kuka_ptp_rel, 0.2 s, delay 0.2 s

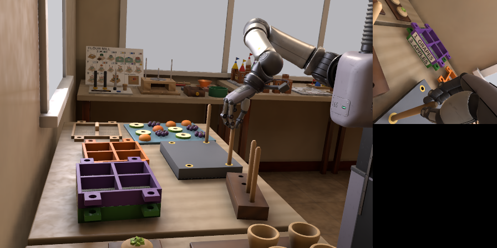R joints 118 33 67 123 -115 -66 88, 459 9 154, 3 -1 -100, 99 16 3, 3, tips 14 32 104, 20 47 105, 5 48 105, -9 36 47. Torso joints 791. Base. Camera 850 1002 420, -24 -94 -25, -97 23 7

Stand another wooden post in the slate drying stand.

GRIP(7.2)
SET_thumb({thumb_x -0.1, thumb_y -4.6, thumb_z 0.3})
SET_index({index_x 0.0, index_y 3.3, index_z 0.2})
SET_middle({middle_x 0.2, middle_y 3.3, middle_z 0.1})
